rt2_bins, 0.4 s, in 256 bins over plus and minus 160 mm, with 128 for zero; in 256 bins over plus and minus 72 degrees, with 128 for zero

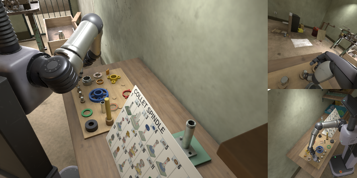R 421 94 69, -42 6 -91, 14 99 0, 17, tips 13 19 104, 13 60 105, 5 36 62, -9 34 55. Base. Camera -319 -584 730, 72 30 -62, 37 -93 -1

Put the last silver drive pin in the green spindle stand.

0 127 128 114 128 128 128 200 128 128 128 128 128 128 128 128 128 128 128 128 128 128 128
